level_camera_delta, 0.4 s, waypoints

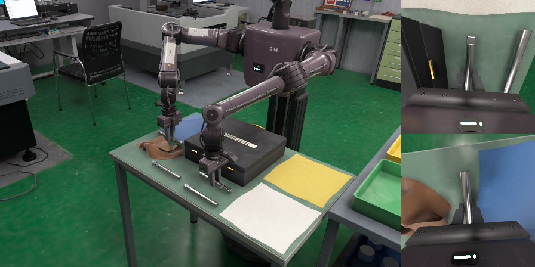R -134 783 1383, 1 100 0, 69 -1 73, 18. L 63 782 1042, 6 100 6, -72 9 -69, 18. Base. Camera 797, 1 48 88, 100 -1 0

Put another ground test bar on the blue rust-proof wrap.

R501489500500500500491 L499479495500499501492 B500500500
